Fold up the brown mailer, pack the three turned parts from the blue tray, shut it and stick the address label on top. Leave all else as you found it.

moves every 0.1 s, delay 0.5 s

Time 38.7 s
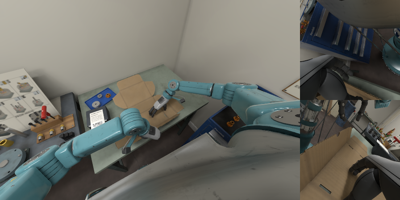C552 R515652342499600500412499452090t515494625i521599625m504599624e587577317 L496630293475595518403475497056t515489624i521418625m504418625e422593255 E474552

hold
Rm499501501
hold
hold
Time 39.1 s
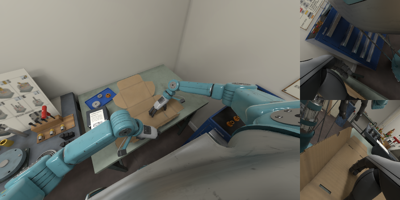C552 R515652342499600500412499452090t515494624i521599625m505599624e587577317 L496631292485598513401486490067t515494624i521412625m504412625e419595252 E474552

R500506500500500498500t499501499 L499501499499496495500
R500509499500500497500 L498502497497493490500t501502500i500498500m500498500
R501510499 L497503496496490486500t501503500i500497500m500497500
Rt499500500 L497503497496489485500t500502500i500498500m500498500
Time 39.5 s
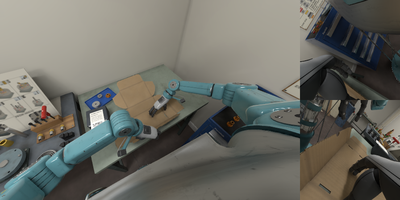C552 R515651342498600500412498452090t516494625i521599625m504599626e587577316 L496630292485598513401486490068t515495624i521412625m504412625e419595251 E474552

R501509499 L497503496496489485500t500504500i500496500m500496500
Rm499501501 L497503497496491487500m500496500
L497502499497494492500
hold
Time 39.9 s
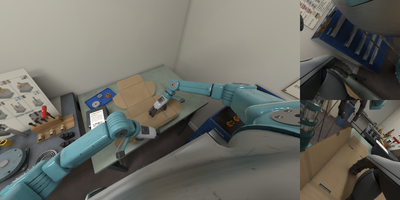C552 R515652342498600500412498452090t515495624i521599625m504599625e586577317 L496631291496599509402497482071t515496624i521410625m504410625e416598246 E474552

hold
Rt499500501 L500500500500500500500
hold
L500501501
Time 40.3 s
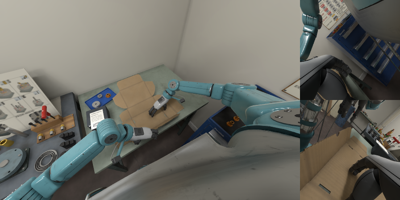C552 R515652342498600500412498452090t515494624i521599625m504599625e586577317 L495632289512599504406513469079t515500624i521406625m504406625e413601237 E474552

L500508500500501500500
L499519498500503500500
Rt500500499 L498530498500504500500
L498535501
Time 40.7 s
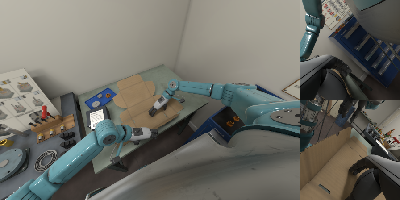C552 R515652342498600500412498452090t515494625i521599625m504599625e586577317 L495632289513599504406514468079t515500624i521406625m504406625e413601236 E474552

Rm498502502 L495527506500503500500
L489510513500507500500
L486495520500513500500
L487489523500520500500
